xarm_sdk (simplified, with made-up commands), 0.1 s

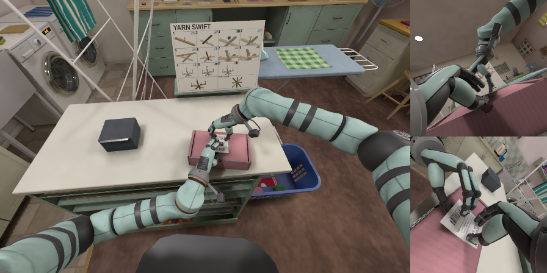R 490 -27 72, 0 0 -100, 15 99 0, 29, tips 13 18 105, 18 60 105, 4 59 105. L 436 -25 81, 75 -47 -47, -56 -7 -82, 19, tips 12 -22 104, 18 -53 105, 4 -53 105. Base. Camera 110 5 552, 62 4 -78, 6 -100 0
right.set_servo_cartesian([489.8, -27.2, 72.1, 179.8, 0.2, 171.4])
right.set_gripper_position(305)
right.move_thumb(12.7, 18.1, 104.6)
right.move_index(17.8, 59.8, 104.9)
right.move_middle(3.5, 59.4, 105.0)
left.set_servo_cartesian([435.8, -25.1, 80.7, -119.6, -18.6, -112.2])
left.set_gripper_position(196)
left.move_thumb(12.2, -21.9, 103.5)
left.move_index(18.2, -52.9, 105.2)
left.move_middle(3.6, -53.3, 105.2)
base.move(0.0, 0.0, 0.0)

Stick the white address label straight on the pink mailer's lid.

right.set_servo_cartesian([490.0, -28.7, 64.1, 179.9, 0.0, 171.4])
right.set_gripper_position(313)
right.move_thumb(12.9, 18.5, 104.8)
right.move_index(17.8, 60.0, 104.5)
right.move_middle(3.3, 61.7, 106.7)
left.set_servo_cartesian([435.6, -25.3, 81.0, -119.8, -18.6, -112.2])
left.set_gripper_position(232)
left.move_thumb(13.0, -18.3, 104.7)
left.move_index(17.4, -53.6, 105.1)
left.move_middle(3.6, -53.4, 105.1)
base.move(0.0, -0.1, 0.0)
